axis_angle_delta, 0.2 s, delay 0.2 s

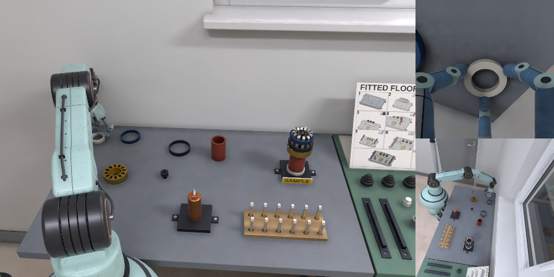R 640 213 876, 0 1 -100, 0 100 1, 56, tips 0 -36 146, 32 19 146, -30 17 146. Base. Camera -472 -295 1755, 78 5 -62, 6 -100 -1

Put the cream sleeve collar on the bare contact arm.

position: -2.6 -2.9 3.1; gripper: 4.1; thumb: 0.0 1.5 -0.4; index: -2.0 -1.3 -0.7; middle: 1.8 -1.0 -0.7
base: 0.0 0.0 0.0
